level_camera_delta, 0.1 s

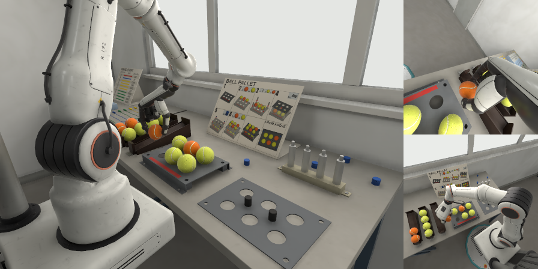R -206 326 898, 0 100 2, -95 0 31, 32, tips 21 30 176, 22 104 178, 9 64 89, -15 60 79, -31 60 72. Base. Camera 436, -2 37 93, 100 4 0

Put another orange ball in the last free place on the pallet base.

R518513461498493500485t501510499i500490498m500499500r500500500l501500500 B500500500
